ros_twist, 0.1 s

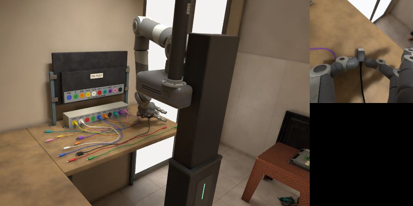R 509 -253 38, 38 -56 -73, -73 -67 14, 12, tips 0 -19 158, 30 110 169, 0 17 160, -30 110 169. Base. Camera -623 775 675, 69 -65 -33, -66 -74 8

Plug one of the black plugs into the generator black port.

twist: {linear: {x: 0.059, y: 0.136, z: 0.071}, angular: {x: 0.13, y: -0.11, z: 0.49}}
gripper: {position: 0.000}
thumb: {thumb_x: 0.000, thumb_y: 0.000, thumb_z: 0.000}
index: {index_x: 0.000, index_y: 0.000, index_z: 0.000}
middle: {middle_x: 0.000, middle_y: 0.000, middle_z: 0.000}
ring: {ring_x: 0.000, ring_y: 0.000, ring_z: 0.000}
cmd_vel: {linear: {x: 0.000, y: 0.000}, angular: {z: 0.00}}
